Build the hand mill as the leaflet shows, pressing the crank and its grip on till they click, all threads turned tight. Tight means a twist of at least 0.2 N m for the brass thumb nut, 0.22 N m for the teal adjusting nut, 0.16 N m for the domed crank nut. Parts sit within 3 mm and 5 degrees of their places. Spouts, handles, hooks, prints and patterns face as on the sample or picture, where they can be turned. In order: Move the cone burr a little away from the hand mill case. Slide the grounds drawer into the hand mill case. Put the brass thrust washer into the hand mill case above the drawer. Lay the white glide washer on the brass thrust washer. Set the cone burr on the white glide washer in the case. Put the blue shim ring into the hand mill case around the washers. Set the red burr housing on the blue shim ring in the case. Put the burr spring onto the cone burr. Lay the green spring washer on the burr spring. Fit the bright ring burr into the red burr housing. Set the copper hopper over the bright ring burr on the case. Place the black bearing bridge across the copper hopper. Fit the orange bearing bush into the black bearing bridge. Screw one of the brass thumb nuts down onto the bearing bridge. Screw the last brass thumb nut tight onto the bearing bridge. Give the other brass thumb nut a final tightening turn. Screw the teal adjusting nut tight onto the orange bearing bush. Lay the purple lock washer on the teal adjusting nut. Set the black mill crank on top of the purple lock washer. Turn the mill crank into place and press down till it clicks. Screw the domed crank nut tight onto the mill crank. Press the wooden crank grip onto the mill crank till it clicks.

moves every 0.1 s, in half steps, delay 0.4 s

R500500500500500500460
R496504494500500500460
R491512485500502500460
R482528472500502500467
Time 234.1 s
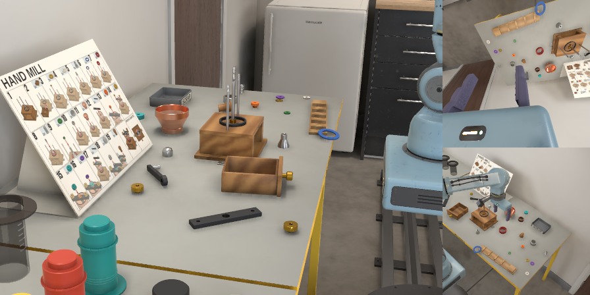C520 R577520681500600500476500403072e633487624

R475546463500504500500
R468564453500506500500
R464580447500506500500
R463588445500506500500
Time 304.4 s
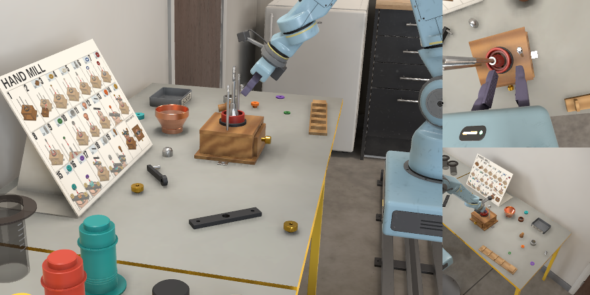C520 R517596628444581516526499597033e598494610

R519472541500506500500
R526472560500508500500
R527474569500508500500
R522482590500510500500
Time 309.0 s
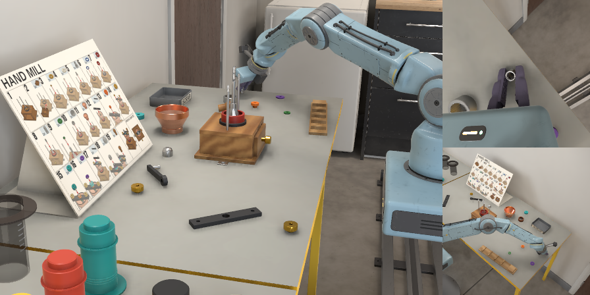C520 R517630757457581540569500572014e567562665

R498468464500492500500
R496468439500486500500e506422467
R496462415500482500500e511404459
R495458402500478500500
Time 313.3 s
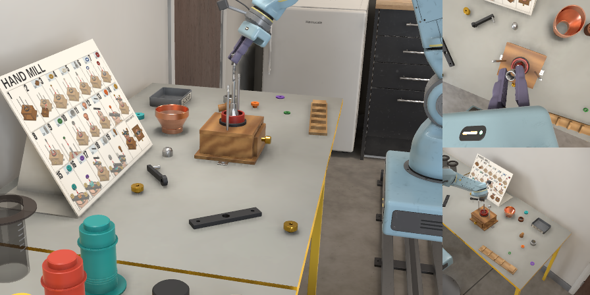C520 R506577619445582483471500596014e597492599

R500514500
R500532500
R499552502
R502566501e471516531
R500570500e470518535
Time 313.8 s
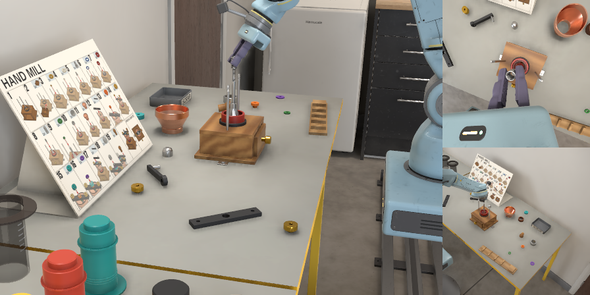C520 R506578619445582483471500596014e596492600

R502564501e469520530
R500548500
R500528500
R502514501
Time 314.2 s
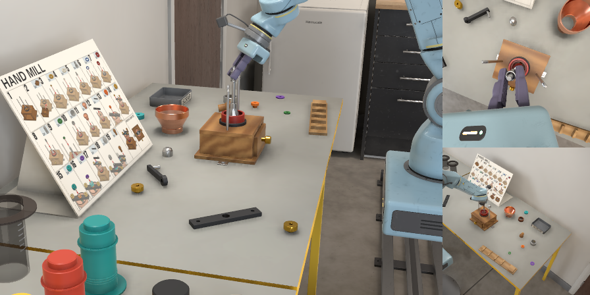C520 R506588619445582483471500596014e592495604

hold
hold
hold
R500498500500500500511
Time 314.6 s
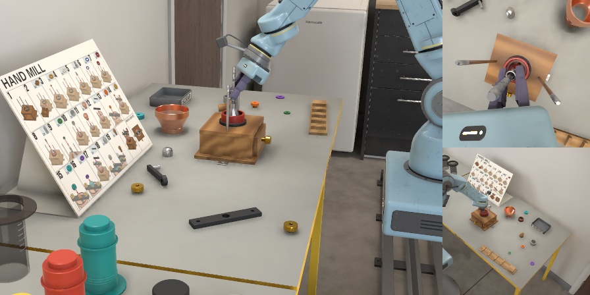C520 R506598619445582483471500596014e587498609

hold
hold
hold
R502496501
R506484507
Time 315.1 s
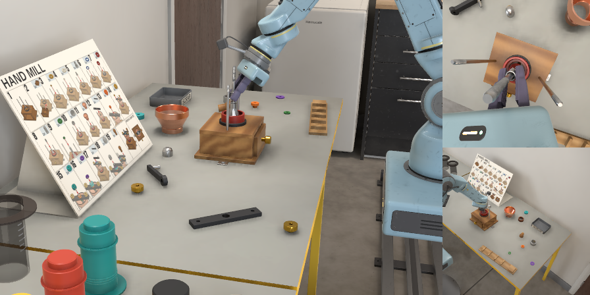C520 R506599619445582483471500596015e587498609

R517468512500500500512
R529450515
R543442527
R553440547
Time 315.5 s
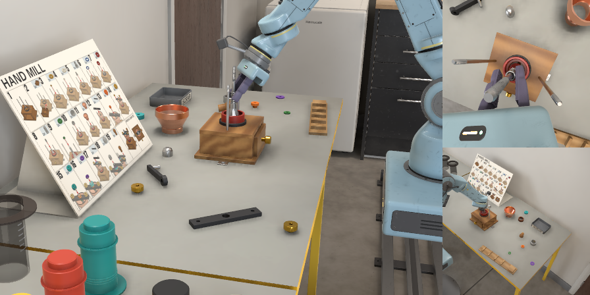C520 R506599619445582483471500596025e587498609

R561456570
R562482588499502502500
R557508599
R551526603
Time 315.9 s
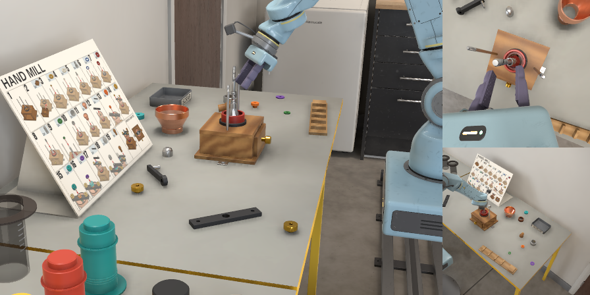C520 R512589623445582483471500596037e595494605

R545540603
R542550599
R538558597
R534562596
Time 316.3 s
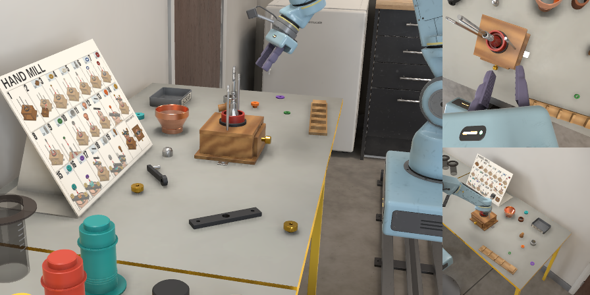C520 R525584641444581483472500596037e602492609

R532566597
R533568595
R530568592
R530570592
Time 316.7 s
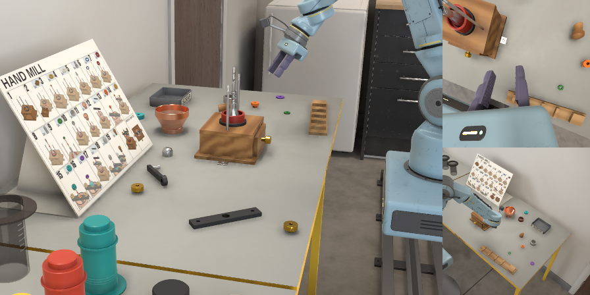C520 R534594663444581483472501596037e597498623

R526566586
R524558576
R520544559
R515530541
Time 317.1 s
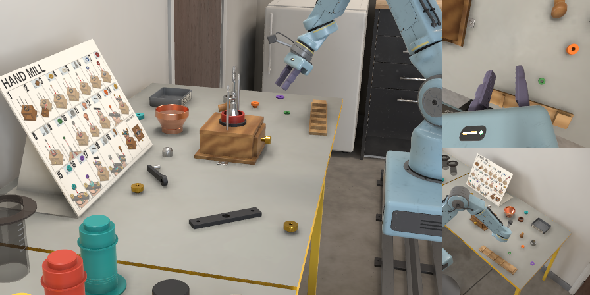C520 R541609684444581483472501596037e593509641

R507516523502500501500
hold
hold
hold
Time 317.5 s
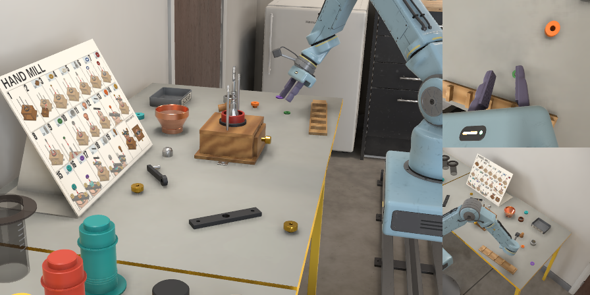C520 R546621700444581483472501596037e592522655

R500500500
hold
hold
hold
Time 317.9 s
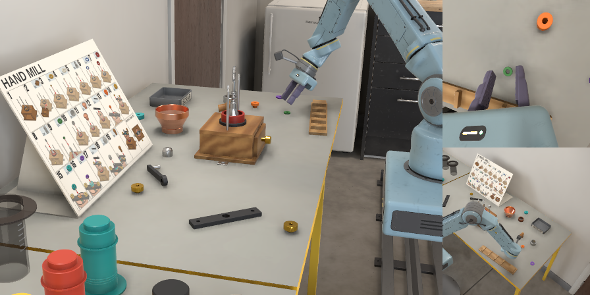C520 R547623703444581483472500596037e592524658

R500510496
R501520492
R501528487
R502532486
R500528489
R500518496
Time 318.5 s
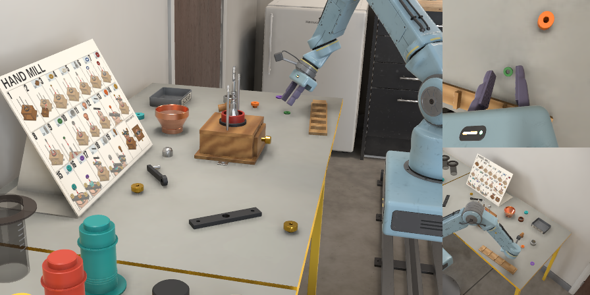C520 R547625703444581484472500596037e592524658

R501510498
hold
hold
R500500500500500500463
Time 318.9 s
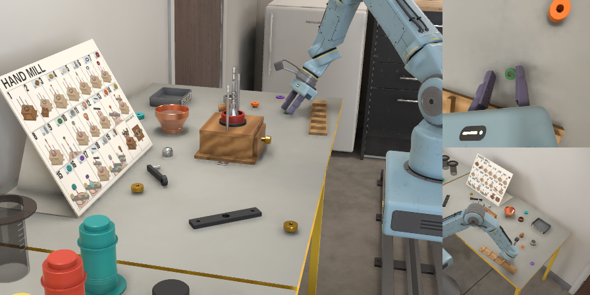C520 R547631701444581483472500596037e591527659

hold
hold
hold
hold
hold
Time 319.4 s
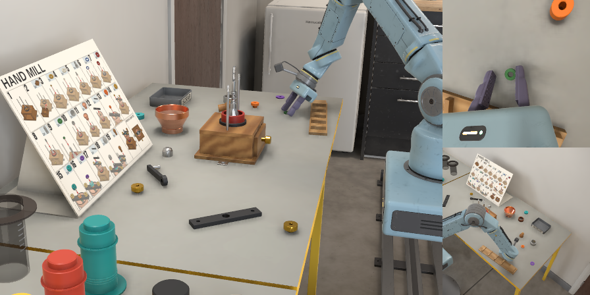C520 R547631700443581483472500596037e591527660

R501494498
R499480497
R494468484
R482460466500498500500
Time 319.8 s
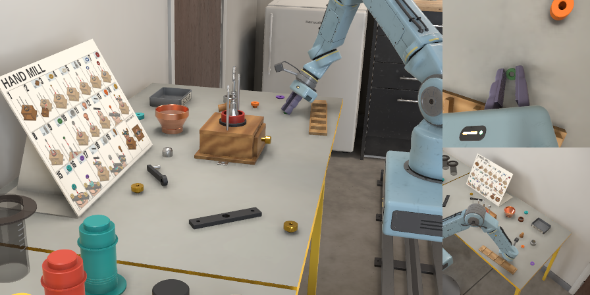C520 R547631700443581483472500596017e591527660

R471452446500496500500
R463444429500496500500
R460440421500494500500
R459436419500494500500
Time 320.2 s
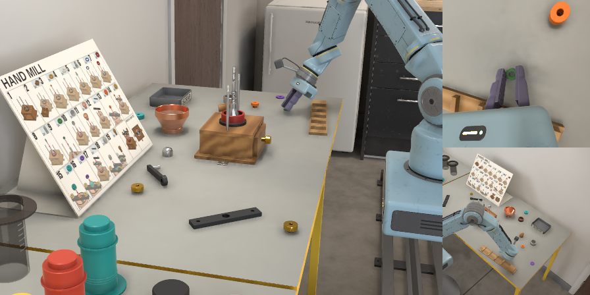C520 R547628699443581483472500596017e591524657

R460436417500494500500
R461438420498494499500
R458438421498494499500
R459438419500494500500
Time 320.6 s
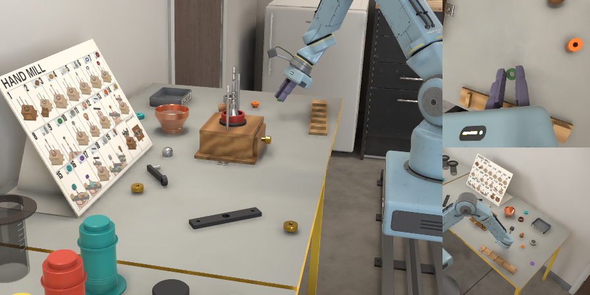C520 R539616685444581482469500595017e590514645

R459438419500494500500
R457438418499494502500
R457440418499494502500
R458440416500494500500
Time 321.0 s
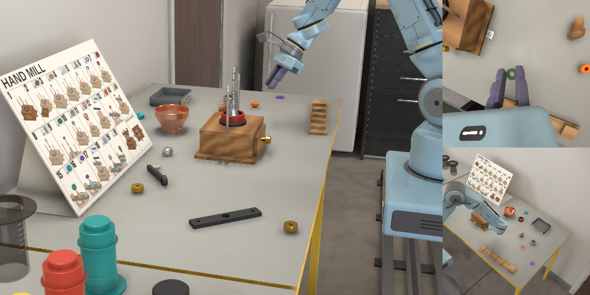C520 R531602667445581479465500593017e591504630

R458444416500494500500
R457446413500494500500
R459454419500494500500
R463466429
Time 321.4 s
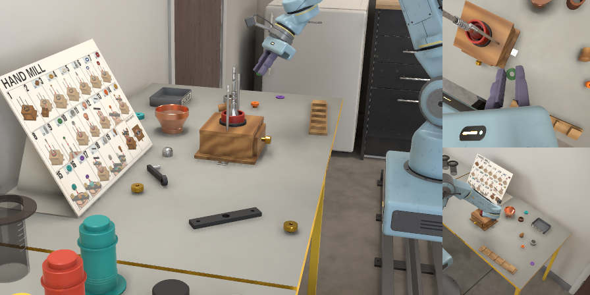C520 R522589649446581477461500592017e595497616

R471480446500498500500
R479490463500498500500
R488496477
R496498489499498502500
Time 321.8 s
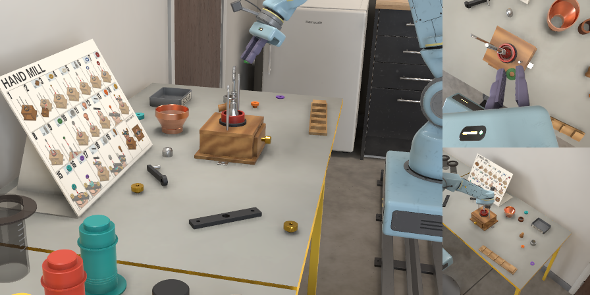C520 R513577630447581475457500590017e598493606

hold
R501500503
hold
hold
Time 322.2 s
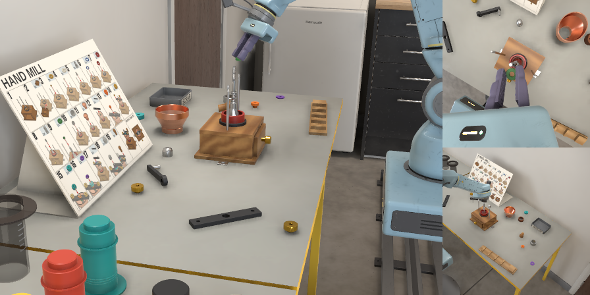C520 R508575621448581474456500590017e598493603

hold
hold
R492504494
R482510490
